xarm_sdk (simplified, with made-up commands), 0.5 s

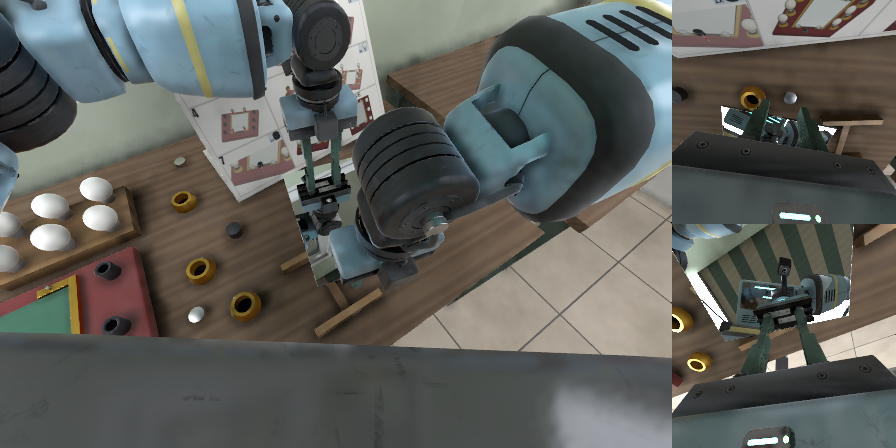R 336 -45 881, 2 1 -100, 36 -93 0, 40. L 560 41 883, -1 0 -100, 36 -93 0, 40. Base. Camera 206 2 1227, 52 2 -85, 4 -100 0
right.set_servo_cartesian([336.0, -45.0, 881.1, -180.0, -1.0, 21.2])
right.set_gripper_position(311)
left.set_servo_cartesian([560.2, 40.8, 883.2, -179.8, 0.6, 21.2])
left.set_gripper_position(309)
base.move(0.0, 0.0, 0.0)

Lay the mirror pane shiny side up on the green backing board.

right.set_servo_cartesian([343.3, -41.9, 884.1, -180.1, -3.0, 20.8])
right.set_gripper_position(310)
left.set_servo_cartesian([550.3, 36.1, 883.5, -179.7, 2.3, 20.8])
base.move(-73.5, 60.7, 15.5)
